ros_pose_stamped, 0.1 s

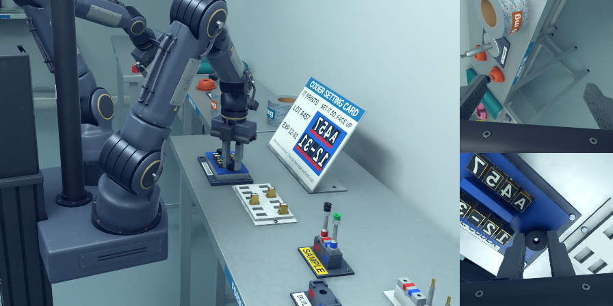R 368 -66 47, 0 0 -100, 56 -83 0, 24. L 348 409 208, 58 41 -71, -74 -11 -66, 110. Base. Camera -262 -1289 602, 42 83 -36, 90 -44 4
right_pose: {position: {x: 0.3682, y: -0.0659, z: 0.0472}, orientation: {x: -0.956, y: -0.292, z: 0.000, w: 0.000}}
right_gripper: {position: 0.0238}
left_pose: {position: {x: 0.3476, y: 0.4086, z: 0.2082}, orientation: {x: -0.735, y: 0.560, z: -0.114, w: 0.365}}
left_gripper: {position: 0.1100}
base: {forward: 0.0000, left: 0.0000, turn_left: 0.000}

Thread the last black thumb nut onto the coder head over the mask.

right_pose: {position: {x: 0.3679, y: -0.0657, z: 0.0458}, orientation: {x: -0.997, y: -0.078, z: 0.001, w: 0.000}}
right_gripper: {position: 0.0138}
left_pose: {position: {x: 0.3479, y: 0.4086, z: 0.2084}, orientation: {x: -0.735, y: 0.560, z: -0.113, w: 0.366}}
base: {forward: 0.0001, left: 0.0000, turn_left: 0.000}
